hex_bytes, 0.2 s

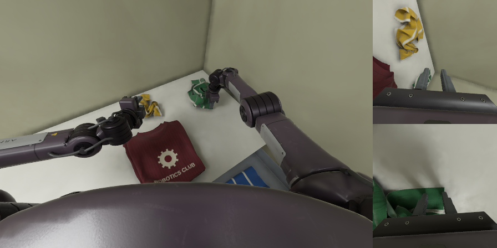R 159 623 549, 0 100 0, 9 0 -100, 34. L -197 401 363, 0 42 91, 0 -91 42, 28. Base. Head 0 57. Camera 1445, 0 84 54, 100 0 0

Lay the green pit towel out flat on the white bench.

803809853800800800B1F7FE7B981F800800800BF6800800800800800
